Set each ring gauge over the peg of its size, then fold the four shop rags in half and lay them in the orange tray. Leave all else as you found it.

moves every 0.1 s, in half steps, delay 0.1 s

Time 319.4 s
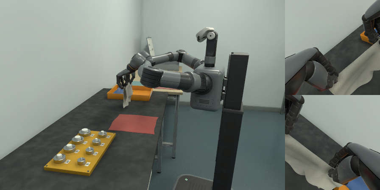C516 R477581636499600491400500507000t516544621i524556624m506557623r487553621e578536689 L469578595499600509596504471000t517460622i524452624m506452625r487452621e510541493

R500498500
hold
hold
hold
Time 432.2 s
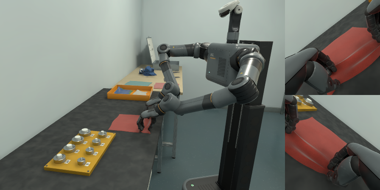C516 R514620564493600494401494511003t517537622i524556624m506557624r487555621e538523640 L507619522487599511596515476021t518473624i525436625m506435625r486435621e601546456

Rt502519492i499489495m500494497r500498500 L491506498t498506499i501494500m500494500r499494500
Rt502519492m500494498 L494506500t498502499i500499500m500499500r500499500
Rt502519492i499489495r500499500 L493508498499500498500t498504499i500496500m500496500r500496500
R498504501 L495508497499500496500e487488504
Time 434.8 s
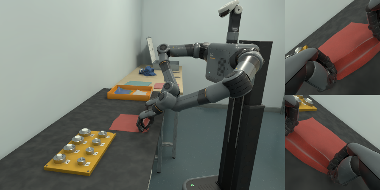C516 R514620564494600493401495511000t517541622i524553624m506554624r487549621e538523641 L507621522498600508597504475000t519454617i524445622m506441622r486440621e595540457

L505504496t501493498i499508498m500504500r500504500
L505504496500500500500t501492498i499509497m500504500r500505500
L505504496t501491497i499510496
L506504498t499510505i500500501m500499502r500501499
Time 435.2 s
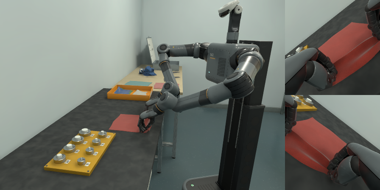C516 R514620564494600493401495511000t517541622i524553624m506554624r487549621e538523641 L507621521497600508597505475000t517453618i524444623m506446622r486442622e596541456

L506504498t500508505i500501501m500501502
L506504498m500502501
Lt500501502i500503501m500504501
L504508499t500498501i500504500m500499500
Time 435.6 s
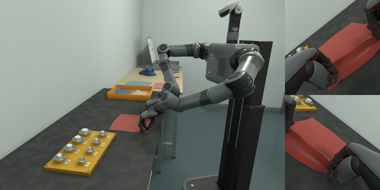C516 R514620564494600493401495511000t517541622i524553624m506554624r487549621e538523640 L508620521496600508597505475000t517459623i524445624m506445625r487443621e597540456

Lt500497501i500505500
Lt500495500i499506499m500499499
Lt500495500
R500502500 L501504498t500499500i500505499
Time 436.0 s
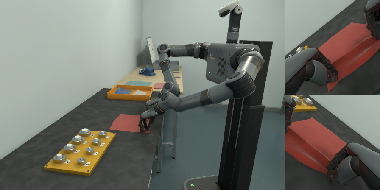C516 R514620564494600493401494511000t517541622i524553624m506554624r487549621e538523640 L508620521497600508597505476000t517456624i524446626m506444624r487443621e597540456

R500498500e499494496 L501500498t500501500i500502499m500502500r500502500
R501494502e500490500 L499496498t500511500i500495499m500497500r500498500
R501490502e498490499 L498492501t501502499i500500499m500503500r500504500
R500490500e501494504 L497492503t501506498i500495499m500497500r500498500
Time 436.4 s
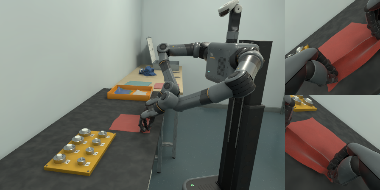C516 R514619565494600493401495511000t517541622i524553624m506554623r487549621e538522640 L508620521497600508597504476000t516461625i524446625m506444624r487443621e597539456

R500490500e498496501 L497492503t500500499i500499499m500501500r500501500
R501492502 L496494501t500506500i501493500m500494500r499494500
R501496502 L497500503t500503500i500497500m500498500r500497500
R500494500 L497500503t500508500i501492500m500492500r499492500
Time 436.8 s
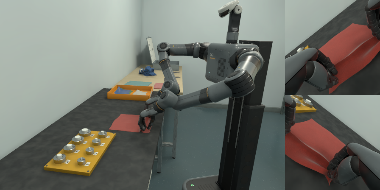C516 R514618565494600493401495511000t517541622i524553624m506554623r487549621e538521641 L508618521497600508597505476006t517465623i524442624m506442624r486441621e596539456

R500494500 L497498503t500502500i500498500m500498500r500498500
R501494502 L497500503t500507500i501493500m500493500r499494500
R501494502 L497502503t500502500i500498500m500498500r500498500
R500494500 L497506503t500507500i501493500m500493500r499493500
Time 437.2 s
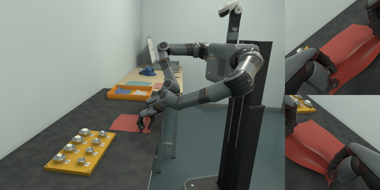C516 R514616565494600493401495511000t517541622i524553624m506554623r487549621e538520642 L507619522497600508597505476020t517471623i525435624m506435624r486435621e595539456

R500494500 L496510501t500510500i501490500m500490500r499490500
L498512501t500510500
R500498500 L500510500
L500508500
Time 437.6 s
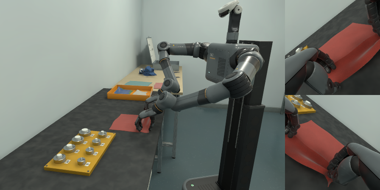C516 R514615565494600493401495511000t517541622i524553624m506554623r487549621e539519642 L506620522497600508597505476036t517479623i526426624m506426624r485426621e595540457

hold
Lt500503500
Lt500504501
hold
R500500500
hold
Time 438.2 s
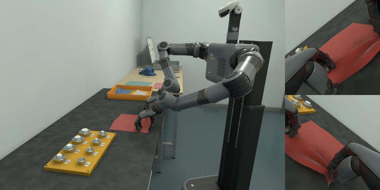C516 R514615565494600493401495511000t517541622i524553624m506554623r487549621e539519642 L506620522497600508597505475038t516480623i526425624m506425624r485425621e595541457

Lt500501500i500501500m500501500r500501500
Lt501498500r500505500
L500510500t501493499i500504500m500502500
L498510501t501486498i499507499m500503500r500504500
L496510501t502482496i499509498m500504499r500502500
L494510500500500500500t502478495i499510498m500506499r500502500
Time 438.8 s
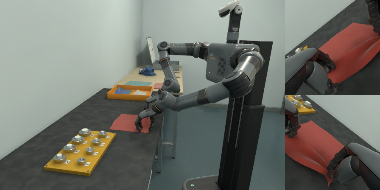C516 R515615565494600493401495511000t517541622i524553624m506554623r487549621e539519642 L506620522498600508597504476035t516479623i526429624m506427624r485430621e594540457

L492508500t502483496i499508499m500506499r500504500
Lm500505500r500504500
L500504500t500497500i500503500m500504500r500504500
L500504500t499501501r500504500
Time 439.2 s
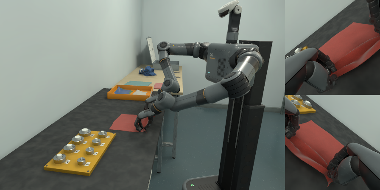C516 R514615565494600493401495511000t517541622i524553624m506554623r487549621e539519642 L504621523497600508597505475004t519458619i525440623m506434623r486435621e594541458

L498506499t499503502r500504500
L498506499t499504502i500500501m500502501r500503500
L498504499m500502501r500502500
L498504499t500501500r500502500
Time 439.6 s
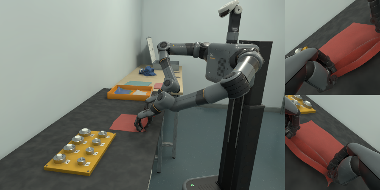C516 R514615565494600493401495511000t517541622i524553624m506554623r487549621e539519642 L504621523497600508597505475005t518460620i525440623m506437623r486439621e593541458

L498506499t500498500i500502500m500502501r500502500
L498506499
L498506499r500502500
Li500501500m500501501
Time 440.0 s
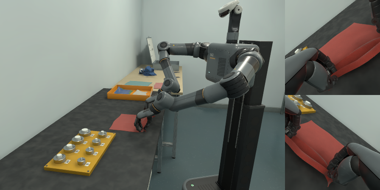C516 R514615565494600493401495511000t517541622i524553624m506554623r487549621e539519642 L503621523497600508597505475003t518460621i525441624m506440623r486441620e593541459

Lt500501501m500500501r500502501
Lt500503501i500499500m500499501
Lt500503501r500502500
Lt500504501
hold
Lt499504502i500499501
Lt500502501i500500501
L499506498t500498500i500503500m500500501
L498506499t501492497i499507498m500502500r500501500
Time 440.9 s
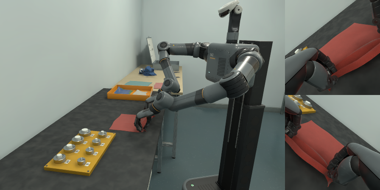C516 R514615565494600493401495511000t517541622i524553624m506554623r487549621e539519642 L503621523497600508597505475003t518460622i525440624m506441623r487444621e593541459

L496506499t501485494i499510496m500505499
L494506500t502482492i499511495m500505498r500501500
L494506500t502481492m500505499
L496504499m500504499
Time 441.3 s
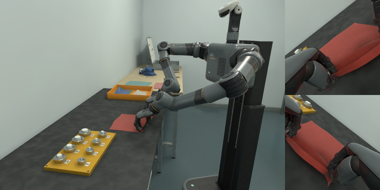C516 R514615565494600493401495511000t517541622i524553624m506554623r487549621e539519642 L502621523497600508597505475000t517458621i524444623m506444622r487446620e592541460

hold
Lt502482492i499512496m500503499r500500501
hold
Lt502481492m500504499r500501500
hold
R498500501 Li499512495
